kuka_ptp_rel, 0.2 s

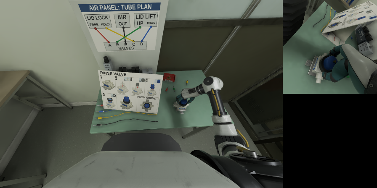R joints 13 35 98 74 -99 -70, 405 -310 925, 0 0 -100, 9 100 0, 51, tips 16 13 124, 24 80 125, 6 79 125, -10 43 56, -22 42 51. Torso joints 442. Base. Camera 63 -5 1533, 56 0 -83, 0 -100 0

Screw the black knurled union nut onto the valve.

PTP_REL {A1 -2.44, A2 1.33, A3 2.33, A4 -0.21, A5 4.49, A6 5.21}
GRIP(36.2)
